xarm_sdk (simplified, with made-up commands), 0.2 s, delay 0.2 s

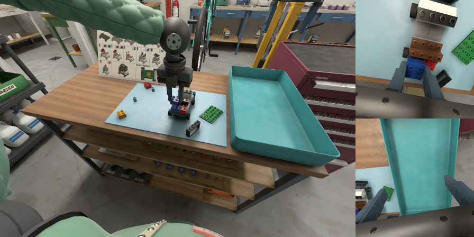R 736 -304 297, 0 0 -100, 0 -100 0, 110. L 544 63 103, 0 0 -100, -19 -98 0, 31. Camera 142 7 416, 69 8 -72, 11 -99 0
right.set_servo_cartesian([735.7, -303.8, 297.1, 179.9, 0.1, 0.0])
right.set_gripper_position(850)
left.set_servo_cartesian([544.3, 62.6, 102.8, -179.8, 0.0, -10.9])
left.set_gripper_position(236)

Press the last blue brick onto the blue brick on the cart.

right.set_servo_cartesian([735.6, -305.5, 296.7, 180.0, 0.2, 0.0])
left.set_servo_cartesian([544.4, 61.9, 90.3, -179.8, -0.1, -10.9])
left.set_gripper_position(2)
